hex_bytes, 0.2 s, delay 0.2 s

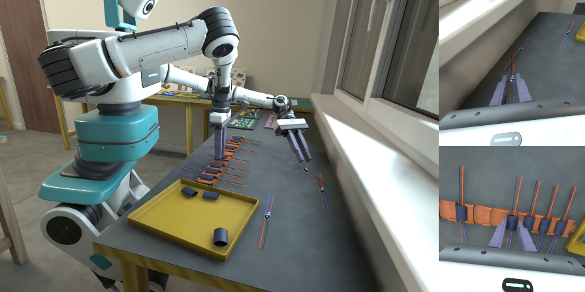R 12 340 847, 0 100 0, -27 0 -96, 30. L 327 334 818, 25 64 -73, -94 0 -33, 23. Base. Camera 378, 1 34 94, 100 -3 0

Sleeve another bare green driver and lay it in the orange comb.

80880482A800800800C947FE800870800800800D22800800800
